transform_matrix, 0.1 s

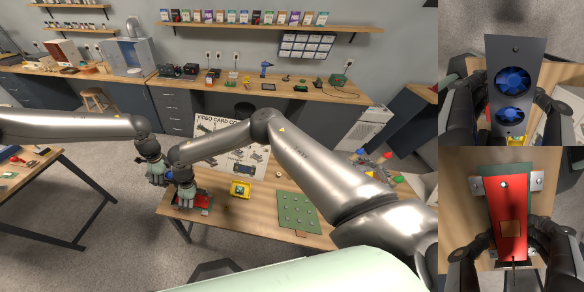R 453 66 33, 0 1 -100, -93 36 1, 56, tips 0 -38 145, 23 36 147, 0 36 147, -23 36 147. L 544 171 114, 4 -1 -100, 93 -37 4, 50, tips 0 35 144, 23 -33 147, 0 -33 147, -23 -33 147. Base. Head -10 46. Camera 136 -12 709, 68 -12 -72, -17 -98 0
right matrix: -0.361 -0.933 -0.004 0.453 -0.933 0.361 0.014 0.066 -0.012 0.009 -1.000 0.033; gripper: 0.056; thumb: 0.000 -0.038 0.145; index: 0.023 0.036 0.147; middle: 0.000 0.036 0.147; ring: -0.023 0.036 0.147
left matrix: 0.369 0.929 0.040 0.544 0.930 -0.369 -0.009 0.171 0.006 0.041 -0.999 0.114; gripper: 0.050; thumb: 0.000 0.035 0.144; index: 0.023 -0.033 0.147; middle: 0.000 -0.033 0.147; ring: -0.023 -0.033 0.147
base: 0.000 0.000 0.000
head: -0.174 0.804

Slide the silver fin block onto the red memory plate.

right matrix: -0.361 -0.933 -0.004 0.453 -0.933 0.361 0.014 0.066 -0.011 0.009 -1.000 0.034; gripper: 0.060; thumb: 0.000 -0.041 0.145; index: 0.023 0.040 0.147; middle: 0.000 0.040 0.147; ring: -0.023 0.040 0.147
left matrix: 0.369 0.929 0.040 0.544 0.930 -0.369 -0.009 0.171 0.006 0.041 -0.999 0.115; gripper: 0.035; thumb: 0.000 0.009 0.137; index: 0.023 -0.017 0.143; middle: 0.000 -0.018 0.143; ring: -0.023 -0.017 0.143
